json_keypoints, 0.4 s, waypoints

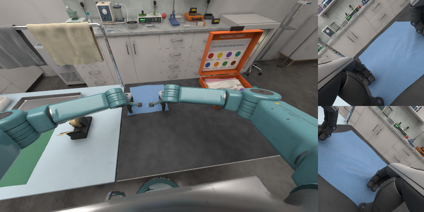R 545 -86 21, -1 0 -100, 100 0 -1, 40, tips 15 19 124, 21 75 125, 5 74 125. L 554 100 22, 0 0 -100, -100 1 0, 40, tips 15 -19 124, 21 -74 125, 4 -74 125. Base. Head -8 52. Camera 155 -10 522, 61 -9 -79, -14 -99 0
{"right": {"points": [547.1, -86.5, 140.6, 515.6, -85.9, 21.0, 575.4, -86.1, 20.2], "thumb": [15.1, 19.5, 124.1], "index": [21.0, 74.5, 125.0], "middle": [4.5, 74.0, 125.1]}, "left": {"points": [554.5, 100.3, 142.1, 524.0, 100.0, 22.2, 584.2, 99.7, 22.0], "thumb": [15.2, -19.1, 124.4], "index": [21.2, -74.2, 125.1], "middle": [4.2, -74.5, 125.1]}, "base": [0.0, 0.0, 0.000], "head": [-0.139, 0.907]}

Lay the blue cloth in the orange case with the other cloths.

{"right": {"points": [554.2, -86.8, 140.4, 522.7, -86.2, 20.8, 582.5, -86.4, 20.0], "thumb": [15.6, 19.4, 124.7], "index": [20.9, 74.6, 125.0], "middle": [4.5, 74.2, 125.1]}, "left": {"points": [554.1, 101.1, 140.8, 522.5, 101.0, 21.1, 582.8, 100.6, 20.4], "thumb": [15.0, -18.5, 124.4], "index": [21.2, -74.0, 124.9], "middle": [4.2, -74.3, 124.9]}}
